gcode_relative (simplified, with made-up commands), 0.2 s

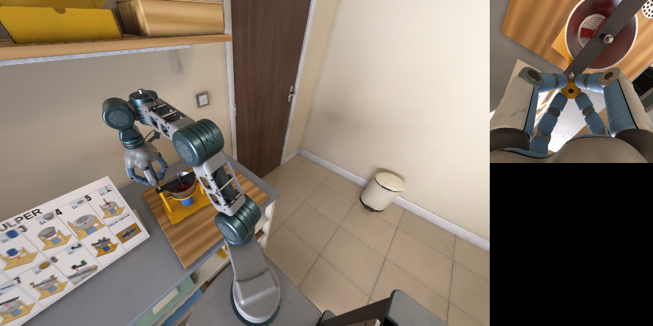R 549 56 247, 1 -1 -100, -98 22 -1, 23, tips 0 -21 157, 21 0 157, 0 22 157, -22 0 157. Base. Camera 1 105 701, 54 -52 -66, -70 -72 0

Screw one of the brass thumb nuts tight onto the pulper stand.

G91 G1 X-0.5 Y0.4 Z-0.7 A0.0 B0.0 C0.0 S8.4
